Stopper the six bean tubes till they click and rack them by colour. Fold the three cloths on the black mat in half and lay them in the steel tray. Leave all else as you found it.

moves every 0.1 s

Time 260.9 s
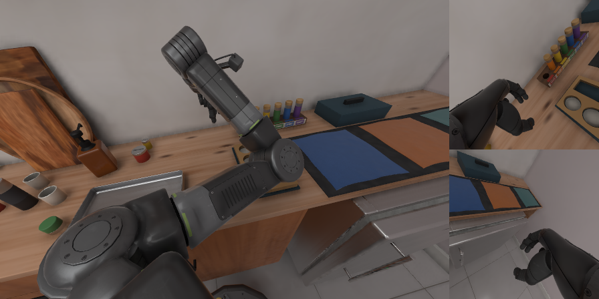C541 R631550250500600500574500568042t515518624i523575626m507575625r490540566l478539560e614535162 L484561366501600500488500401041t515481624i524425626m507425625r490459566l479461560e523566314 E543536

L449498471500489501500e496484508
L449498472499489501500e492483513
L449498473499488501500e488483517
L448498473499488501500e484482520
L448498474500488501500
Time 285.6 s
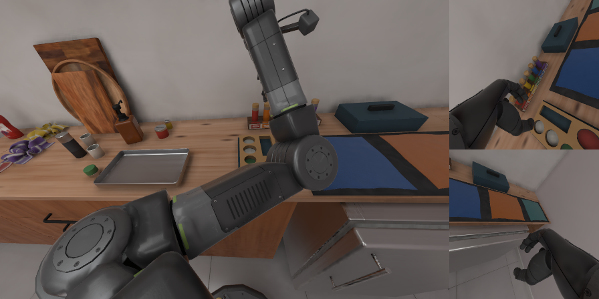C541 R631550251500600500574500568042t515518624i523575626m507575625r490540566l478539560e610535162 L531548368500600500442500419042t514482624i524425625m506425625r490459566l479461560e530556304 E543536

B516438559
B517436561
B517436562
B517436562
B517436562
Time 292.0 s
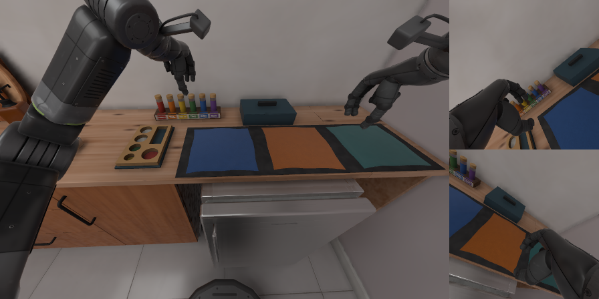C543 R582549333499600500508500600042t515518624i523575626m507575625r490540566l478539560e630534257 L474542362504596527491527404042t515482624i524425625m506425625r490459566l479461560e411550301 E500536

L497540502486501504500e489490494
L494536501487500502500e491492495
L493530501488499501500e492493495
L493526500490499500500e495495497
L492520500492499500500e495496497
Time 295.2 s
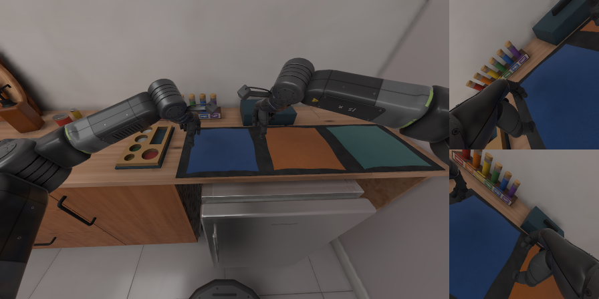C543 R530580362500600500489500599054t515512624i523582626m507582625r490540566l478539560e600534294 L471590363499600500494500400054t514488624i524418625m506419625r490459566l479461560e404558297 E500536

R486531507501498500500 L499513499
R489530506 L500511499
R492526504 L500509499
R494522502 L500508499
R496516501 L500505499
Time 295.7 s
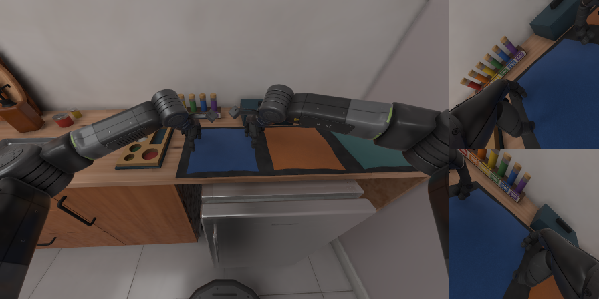C543 R525594365501600500488500599054t515512624i523582626m507582625r490540566l478539560e596541298 L471595363499600500494500400054t514488624i524418625m506419625r490459566l479461560e403561297 E500536

R497512501500499500500 L500503499
L500501499
R500502499
hold
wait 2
R500501499 L500501499
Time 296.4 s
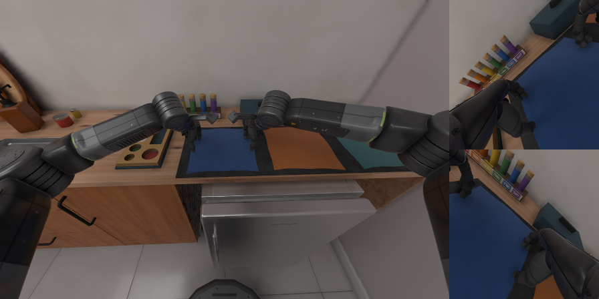C543 R524596365500600500487500599054t515512624i523582626m507582625r490540566l478539560e595543299 L471596363499600500494500400054t514488624i524418625m506419625r490459566l479461560e403562297 E500536

R500503499 L500503499
R500505499 L500505499
R500505499 L500505499
R500504499 L500505499
R500503499e500500500 L500504499
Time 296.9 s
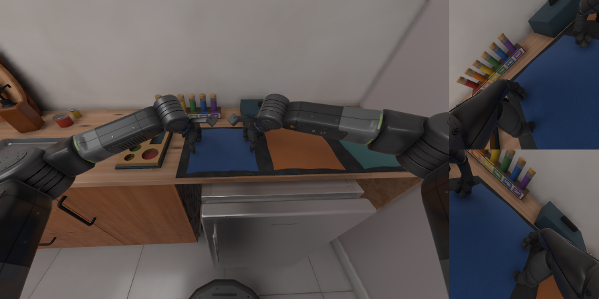C543 R525599365501600500487500599054t515512624i523582626m507582625r490540566l478539560e595544299 L471599363499600500494500400054t514488624i524418625m506419625r490459566l479461560e403563297 E500536

R500502499e500500500 L500502499
R500502499e498499501 L500501499
L500501499t501500500
R500501499 Lm501499500
Rm499500500 L500501499
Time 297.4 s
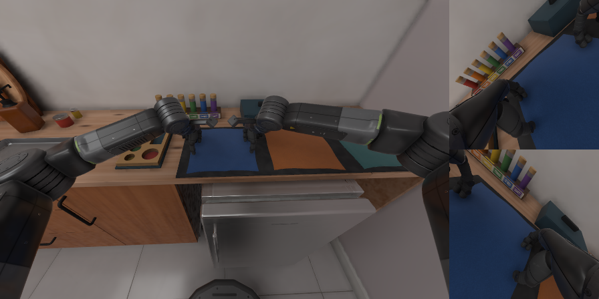C543 R524600366500600500487500599054t515512624i523582626m506582625r490540566l478539560e595543299 L471600363499600500494500400054t515488624i524418625m507419625r490459566l479461560e403564297 E500536

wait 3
Rt501503500i500497500m500497501 Lt500497500i500503500m500502500
Rt500505500i500495500m500495500 Lt500495500i500505500m500504500
hold
Rt500505500i500495500m500495500 Li500505500m500505500
Ri500494500m500495500 Li500505500m500504500
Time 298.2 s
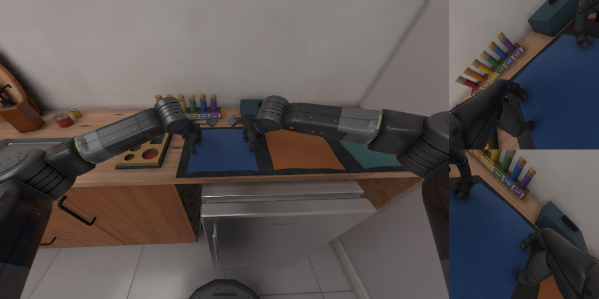C543 R524599366500600500487500599047t515515625i523576626m506578625r490540566l478539560e595543299 L471600363499600500494500400049t514487624i524423625m507423625r490459566l479461560e403564297 E500536

Ri500494500m500495500 Lt501495500m500504500
Rt500505500i500494500m500495500 Lt501500500i500505500m500504500
Ri500493500m500495500 Lm500504500
Rt501506500i500493500m500494500 Li500505500m500504500
Rt501506500i500492500m500494500 Li500505500m500505500
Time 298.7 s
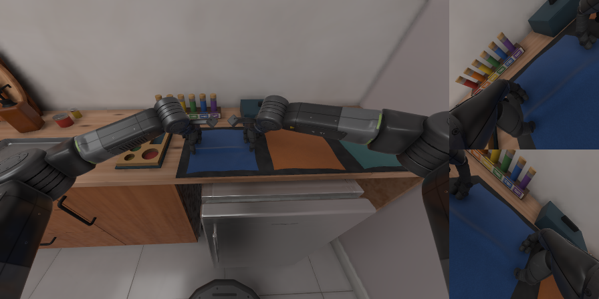C543 R524599366500600501487499599037t515519625i524569627m506571626r490540566l478539560e595543299 L471600363499600500494500400045t515488624i524427625m507428625r490459566l479461560e403564297 E500536

Rt501506500i500491499m500494500 Li500505500
Rt500506500i500496499m500494500 Li499506500m500505500
Rt500506500m500494500 Li499504500m500505500
Rt500507499m500494499 Li499501499m500505500
Rt500508499m500494499 Li500501499m500505500
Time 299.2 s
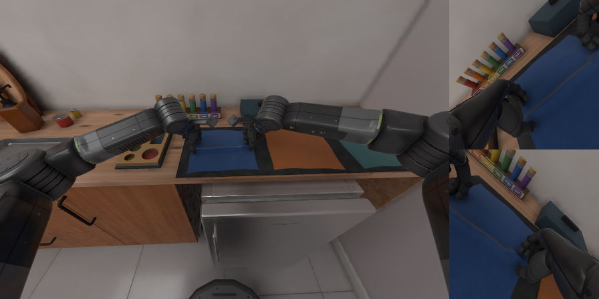C543 R524599365500600500487500599025t515524625i524565626m506563625r490540566l478539560e595543299 L471600363500600500494500400040t515487624i524427626m507436625r490459566l479461560e403564297 E500536

Rm500494499 Lm500505500
Rt500502499m500495500 Li500501500m500505500
Rm500496500 Lm500505500
Rm500496501 Lm500505500
Rm500495500 Lm500505500
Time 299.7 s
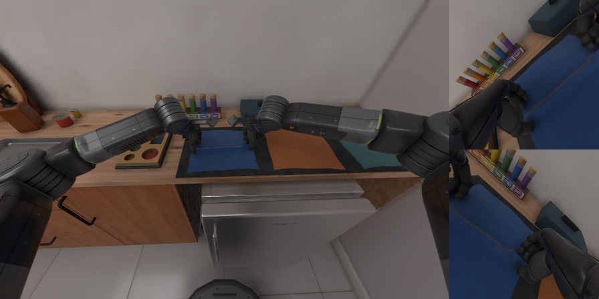C543 R524599366500600500487500599020t515526624i524564626m506556626r490540566l478539560e595543299 L471600363500600500494500400037t515487624i524428625m507443626r490459566l479461560e403564297 E500536

Rm500495500 Lm500506500
Ri500499499m500499499 Lt500497500m500501499
Rt501511498i499494498m500495497r500500499l500501499 Lt500486499i499506499m499506497r500500498l500500499
Rt502521494i499489497m499490495r500500497l501500497 Lt501475496i499511498m499510495r500500497l500500497
Rt503528490i498487496m499488493l501501497 Lt502468492i498516496m499513493l501500497
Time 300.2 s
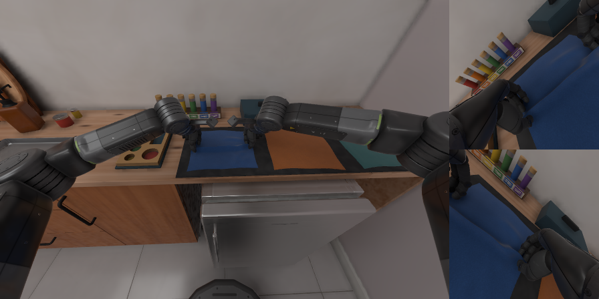C543 R524600365500600500487500599000t516538622i523556623m506549623r490540564l479539558e595543299 L471600363499600500494500400011t515470623i523436624m506452622r490459564l479461558e403564297 E500536

Ri499490497m499490495r500500497 Lt502475492i499514496m499511495r500500497
Rt502518493r500500497l501500498 Lt502485495i499510498m499509497r500500497l501499497
Ri499494498m497489495l500500498 Lm498510497
Rt502519493i498493498m497488495r500500497l500500498 Lt500486495i500505499m499511496r499500497l500500498
Rt501520492i498492498m496487494l500500498 Lt500485494i500506498m499510495l500500498
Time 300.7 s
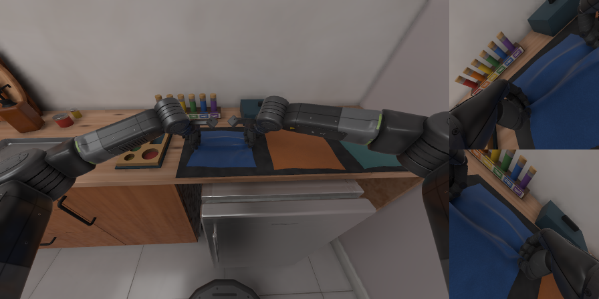C543 R524600365500600500487500599000t516539622i522553623m507549624r490540560l479540554e595543299 L471600363499600500494500400000t519461621i523446622m505457622r490460560l479461554e403564297 E500536

Rt501521491i499491497m497486493r500501497l500501498 Lt499484494i499508498m499510495r500499497l500500498
Rt502522491m497485493l500501498 Lt499484494l500499498
Rl500501498 Lt499483493i498509497r500499498
Ri498491496r500501499 Lt499482493r499499498l500499499
Rt501523490i497490496m497485492l500501499 Lt499482492l500499499
Rr499501499 Li499510496r500499499
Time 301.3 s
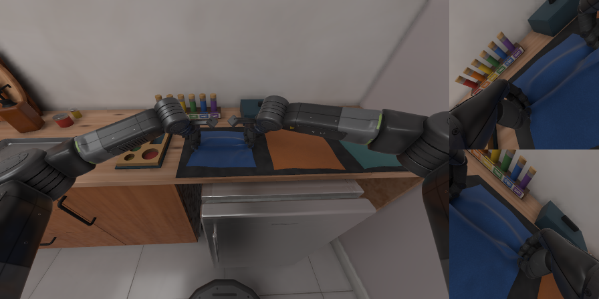C543 R525600366501600500487500599000t517538623i523552624m507548625r490542557l478541551e595543299 L471600363499600500494500400000t519460622i522447623m505458623r490458556l478459551e403564297 E500536

Rr499501499 Lt499481492r500499499l500499500
Rt502524490i498490496m497486492r500501499
Rr500501499 Lt499481492
hold
Rt502525489i498489495 Li497510496
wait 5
R500500498 L500499499
R500498498 L500497499
R500496499 L500494499
R500493499 L500492499
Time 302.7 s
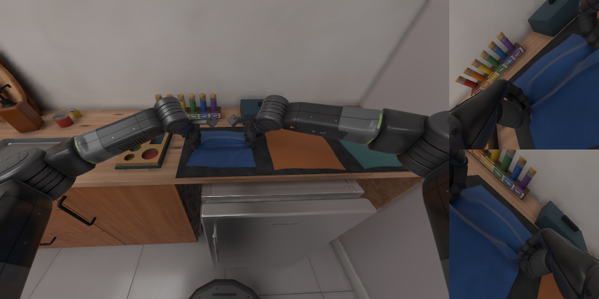C543 R524599365501600500487500599000t517538623i522552624m507548626r490543556l478542551e595543299 L471599363499600500494500400000t519460622i523447624m505458623r490457556l478458551e403563296 E500536

R500489499 L500489499
R500487499 L500488499e500492501
R500486499 L500486499
R500486499 L500486499
R500484499 L500484499
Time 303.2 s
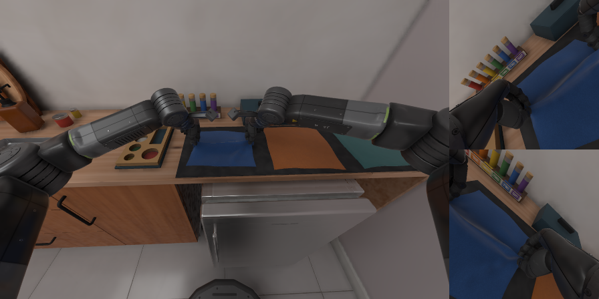C543 R524594365500600500487500599000t517538623i522552624m507548626r490543556l478542551e595540298 L471594363499600500494500400000t519460622i523447624m505458623r490457556l478458551e403560297 E500536

R500484499 L500484499
R500484499 L500484499
R500485499 L500485499
R500486499 L500486499
R500488499 L500488499
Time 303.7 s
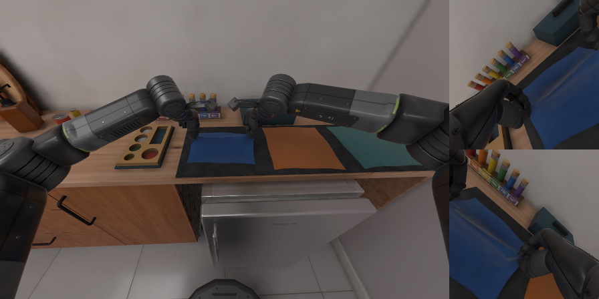C543 R524587365500600500487500599000t517538623i522552624m507548626r490543556l478542551e595537298 L471587363499600500494500400000t519460622i523447624m505458623r490457556l478458551e404557297 E500536

R500490499 L500490499
R500493499 L500493499
hold
R500498499 L500498499
hold
hold
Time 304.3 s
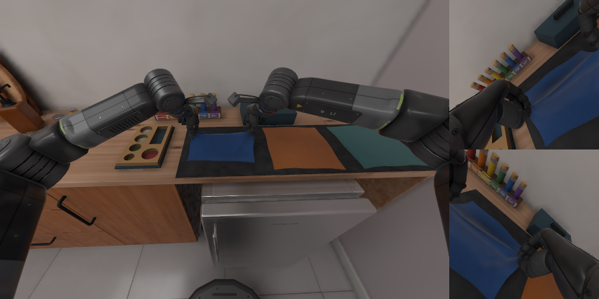C543 R524584365500600500487500599000t517538623i522552624m507548626r490543556l478542551e595536298 L471584363499600500494500400000t519460622i523447624m505458623r490457556l478458551e404556298 E500536

R500496499 L500496499
R500492499 L500492499
R500488499 L500487499
R500485499 L500484499
R501482499 L501482499
